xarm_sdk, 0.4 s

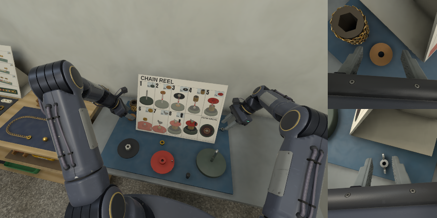R 598 -148 68, -21 45 -87, 91 42 0, 34. L 533 370 55, 35 -36 -87, -71 -70 1, 68. Base. Camera 49 23 728, 63 19 -75, 29 -96 0
right.set_servo_cartesian([597.6, -147.5, 68.3, -179.9, -29.8, 114.8])
right.set_gripper_position(260)
left.set_servo_cartesian([533.2, 369.5, 54.9, 179.5, -29.9, -45.0])
left.set_gripper_position(526)
base.move(0.0, 0.0, 0.0)

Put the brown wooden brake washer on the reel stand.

right.set_servo_cartesian([597.7, -147.4, 68.2, -179.9, -29.8, 114.8])
left.set_servo_cartesian([536.5, 367.6, 54.5, 179.7, -30.0, -40.0])
base.move(-0.1, 0.2, 0.0)
